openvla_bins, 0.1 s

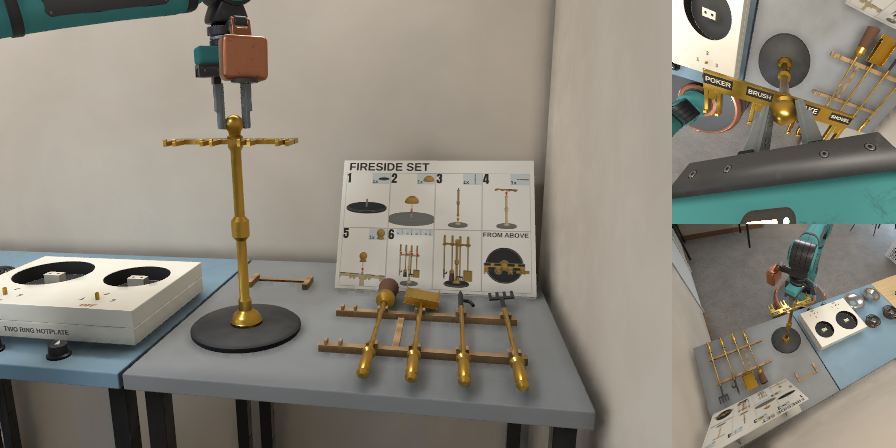R -172 -173 963, 2 97 22, 93 -10 35, 31. Base. Camera 425, -2 -97 -23

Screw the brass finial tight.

128 128 128 129 170 138 62 128 128 128
